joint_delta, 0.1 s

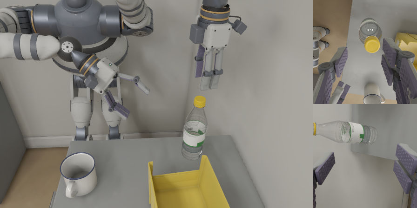R joints 121 11 85 106 -116 -38 -63, 407 194 172, 29 75 -59, 5 -63 -78, 88. L joints 153 -15 -70 74 50 -94 -131, 443 372 275, -1 0 -100, 98 21 -1, 52. Torso joints 380. Camera 973 196 590, -80 8 -60, 8 100 3

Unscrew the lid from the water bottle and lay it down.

R469485468495360551444500 L495505514484502512473499 T499
